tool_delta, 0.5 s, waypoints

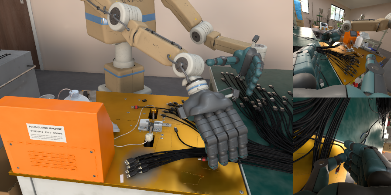R 207 417 495, 31 72 -62, 10 -68 -73, 0, tips 0 2 172, 43 17 184, 14 17 184, -14 17 184, -43 17 184. L 339 326 877, -67 7 -74, -74 -20 65, 156, tips 0 97 180, 43 -93 183, 14 -93 183, -14 -93 183, -43 -93 183. Camera 1240, 0 45 89, 100 -1 0

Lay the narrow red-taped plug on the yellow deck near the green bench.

R500500500500500500500t500500500i500505498m500505498r500505498l500505498 L500500500500500500500
